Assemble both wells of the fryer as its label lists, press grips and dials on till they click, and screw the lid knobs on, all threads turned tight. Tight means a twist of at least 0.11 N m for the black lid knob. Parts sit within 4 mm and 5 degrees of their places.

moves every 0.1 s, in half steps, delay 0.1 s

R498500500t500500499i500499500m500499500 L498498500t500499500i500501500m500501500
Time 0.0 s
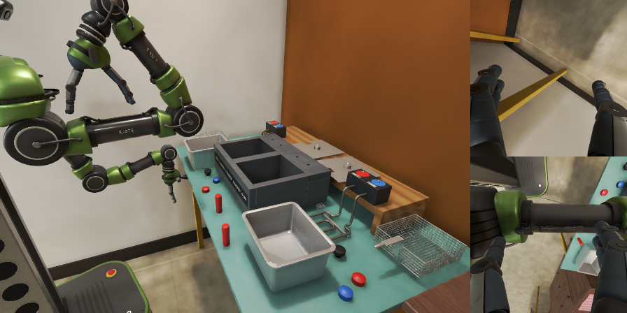C526 R413536410500600500577500564126t500425646i512574647m488574647e458557442 L427683532544588521434547441126t500575645i512426647m488426647e338639492

R503502505492496500500t500509500i500491500m500491500 L494500499500498498500t500491500i500509500m500509500
R514504513481488502500t500512500i500488500m500488500 L488502500499494496500t500488500i500512500m500512500
R528508524463478503500i500492500m500492500 L478506500500486492500i500508500m500508500
R539512532448468504500t500511502i500493501m500493501 L467508502498482487500t500489502i500508502m500508502
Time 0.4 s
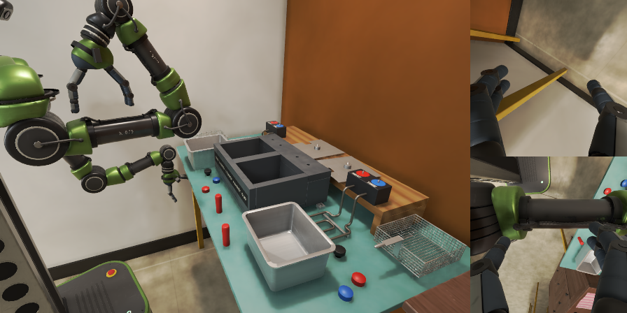C526 R414536411499600493575505567111t500435646i512563647m488563647e455559445 L426684532544587521436547440112t500565646i512436647m488436647e337639491

R546516534434462505500t500502500i500498500m500498500 L461510501499478485500t500498500i500503500m500503500
R551516530427458506500t500512501i500491501m500491501 L457508502497474485500t500488501i500510501m500510501
R556518525424456505500t500526500i500480501m500480501 L455506501495474485500t500474500i500520501m500520501
R562518518422458503500t500503500i500498500m500498500 L453502499495474485500t500496500i500502500m500502500
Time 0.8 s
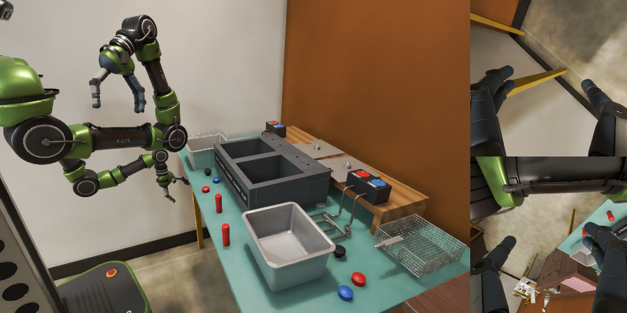C526 R423539416501590456558536573094t500445647i512557648m488557648e439578458 L420685532548584526448551431094t500555647i512444648m488444648e329642488

R566520515420460503500t500488498i500508498m500508498 L451500499492474486500t500512498i500492498m500492498
R571522512420462503500i500512498m500512498 L451496499492472488500
R574526508418464504500 L451494501490472490500
R575530504418466502500 L451492501489474492500
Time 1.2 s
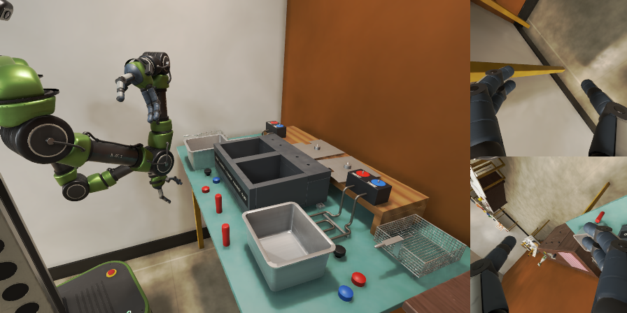C526 R433541418512564424542566562099t500442646i512558647m488558647e424601457 L413685532550581530462552423098t500558646i512443647m488443647e319644483

R573532500418470502500 L451490501489474494500t500501500
R570534495418470502500 L451488501489476494500i500499500m500499500
R567534491416472504500 L451486501487474493500
R565534488416472504500 L451486501487476493500
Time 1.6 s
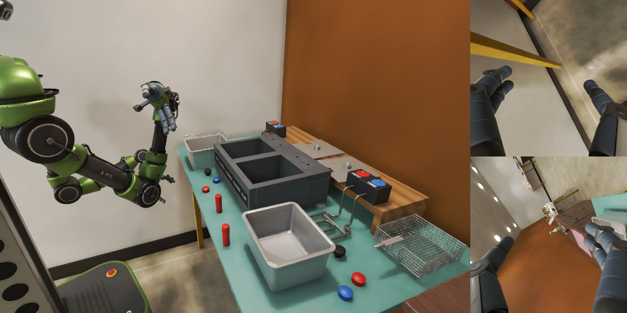C526 R448546418529515406530592524104t500439645i512560647m488560647e412624440 L403684533548581533479547414105t500562645i512440646m488440646e313645479

R563534488415472506500 L451486501487474495500
R560534487416472510500 L453486501487476495500
R559536491418470514500 L453488501486474497500
R558536493420470521500 L453486503485476495500
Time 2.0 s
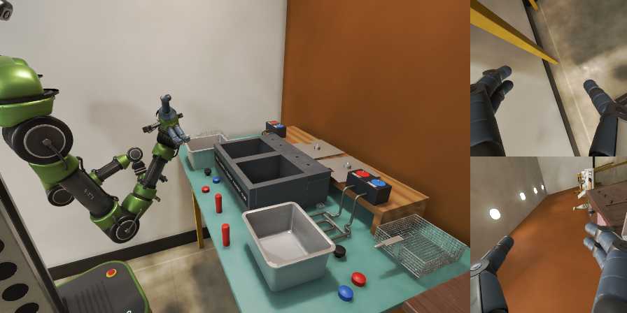C526 R458550416542475413526595486104t500439645i512560647m488560647e399640414 L396682533546582533492541409105t500562645i512440646m488440646e307645475

R564540498425470528500 L451488501484474497500
R569546501430470535500 L451486503487474495500
R575552502439470543500 L451488501486474497500
R579556503445472550500 L453488501487474495500
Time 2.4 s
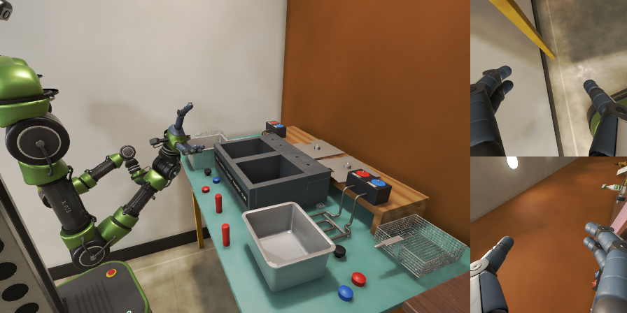C526 R472557417565448444517581444104t500439645i512560647m488560647e382645394 L386679534543584532509532406105t500562645i512440646m488440646e304645471

R583560504452474556500 L453488501487474495500
R585562504458476559500 L453488501489474496500
R586562507464478560500 L451486501488474498500
R586560507469482563500 L451486499488474498500
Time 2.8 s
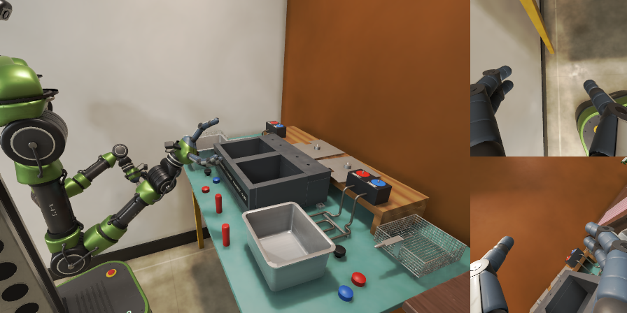C526 R487568418587461469503566425104t500439645i512560647m488560647e373645388 L378677534540586532525524406105t500562645i512440646m488440646e301644466

R579556511471486564500 L453486499488474498500
R571554514472492562500 L455488499488474498500
R553546512474496552500 L462488499490478498500
R533538510478500540500 L467490500492482498500
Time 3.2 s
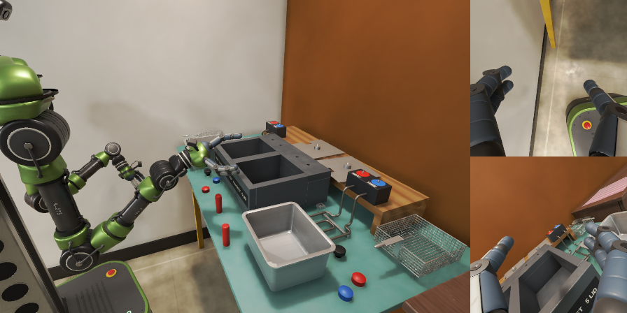C526 R499578420597487480489552415104t500439645i512560647m488560647e378645391 L371675534537587532538517409105t500562645i512440646m488440646e299644461

R515524505487502526500 L478492500494488499500
hold
hold
hold
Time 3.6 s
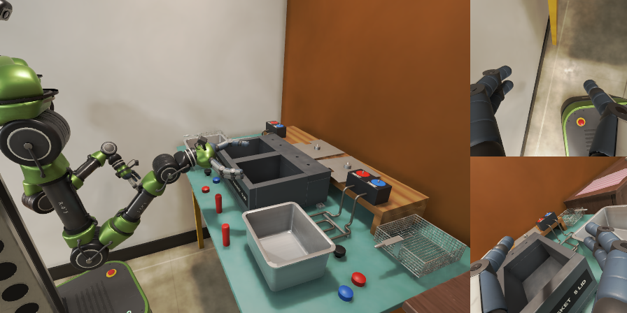C526 R504584421598504480480540411104t500439645i512560647m488560647e385645393 L367674534535588531546513412105t500562645i512440646m488440646e299643459

hold
hold
hold
R498496500
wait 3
R498498500
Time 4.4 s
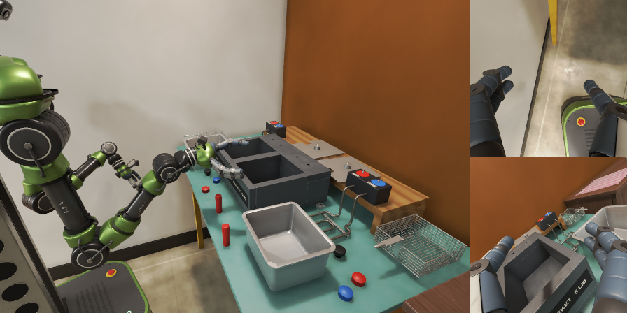C526 R504584422598504480480540411104t500439645i512560647m488560647e385645393 L367674534535589531546513412105t500562645i512440646m488440646e299643459

R498494500 L498494500
R498486500e500488500 L498486500e500488500
R498476500e500478500 L500476500e500478500
R498466500e498466500 L500468500e500466500
R498460500e498458500 L500460498e500458500
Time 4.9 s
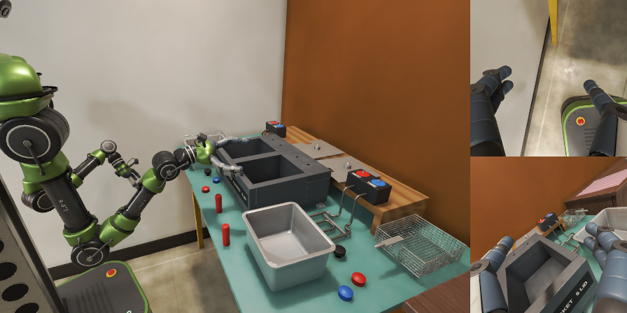C526 R504581422598504480480540411104t500439645i512560647m488560647e385643393 L367671534535588531546513412105t500562645i512440646m488440646e299642459

R498450500e500452500 L498452500e500452500
R498442500e504448501 L498442500e500448500
R498434498e509446504 L498434500e502448502
R498436498e507446504 L498436500e502448502
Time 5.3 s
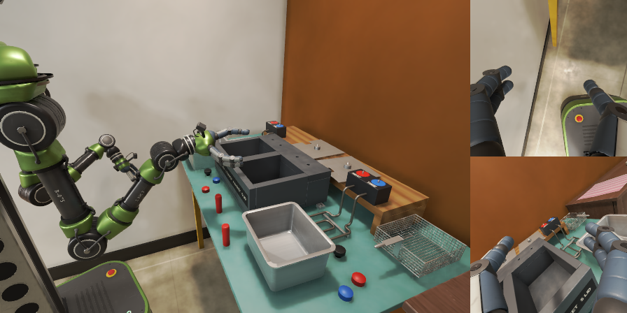C526 R504573422598504480480540411104t500439645i512560647m488560647e386636394 L367663534535588531546513412105t500562645i512440646m488440646e299634459

R498442498e504448501 L498442498e500448502
R498448500e500448500 L498448498e500448500
R498448500e500448500 L500448498e500448500
R498446500e500448500 L500448500e500448502
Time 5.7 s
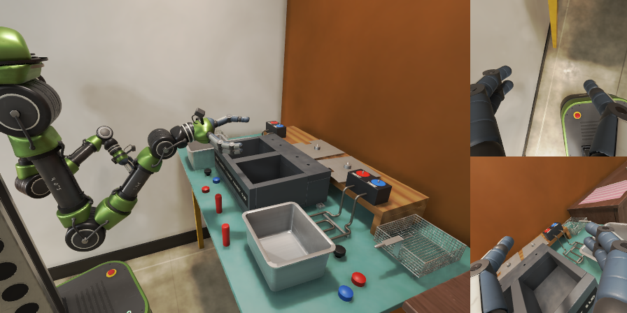C526 R504562422598504480480540411104t500439645i512560647m488560647e386627394 L367653534535589531546513412105t500562645i512440646m488440646e299625459

R498448500e500448500 L500450500e500448500
R498446500e500448500 L498448500e500448500
R498448500e498448500 L498448500e500448500
R498446500e500448500 L498446500e500448500
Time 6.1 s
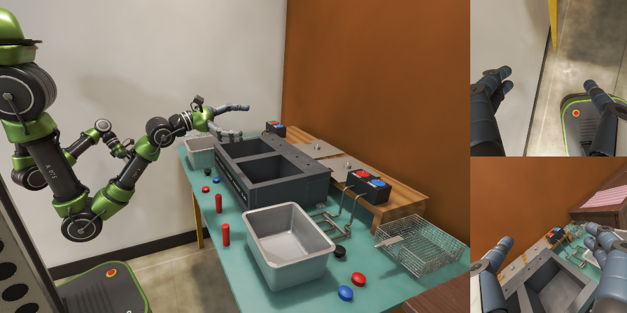C526 R504553422598504480480540411104t500439645i512560647m488560647e387617394 L367644534535589531546513412105t500562645i512440646m488440646e299616459

R498448498e500448500 L498448500e500448500
R498448498e500448500 L498448500e500448500
R498446498e500448500 L498446500e500448500
R498446500e500448500 L498446498e500448500
